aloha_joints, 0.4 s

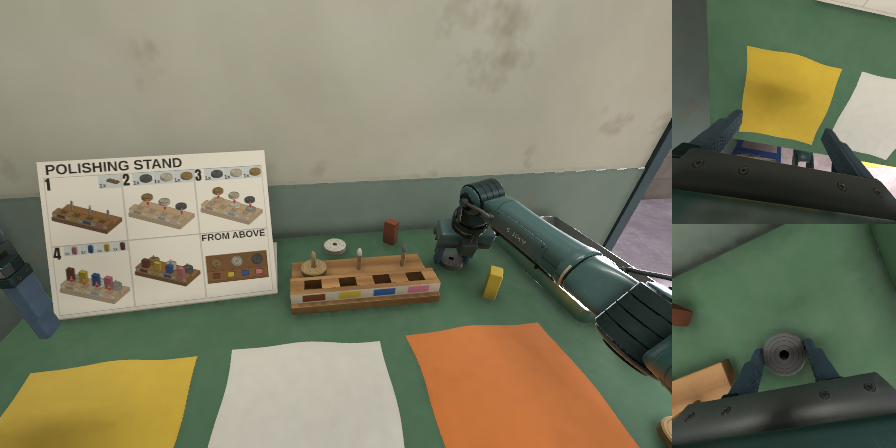R joints 67 32 -54 52 -127 77 21, 670 -341 16, 33 -5 -94, -14 -99 1, 55. L joints 126 73 -106 116 -73 102 44, 368 333 209, -1 0 -100, 1 -100 0, 110. Torso joints 317. Base. Head -6 31. Camera 119 -9 468, 85 -9 -52, -10 -99 0
[2.191, 1.270, -1.854, 2.020, -1.268, 1.776, 0.762, 1.00, 1.166, 0.555, -0.944, 0.909, -2.215, 1.340, 0.372, 0.50, 0.317, 0.000, 0.000, 0.000, -0.101, 0.549]

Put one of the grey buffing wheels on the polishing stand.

[2.191, 1.271, -1.854, 2.020, -1.268, 1.776, 0.762, 1.00, 1.210, 0.568, -0.940, 0.938, -2.203, 1.400, 0.378, 0.45, 0.317, 0.000, 0.000, 0.000, -0.100, 0.551]
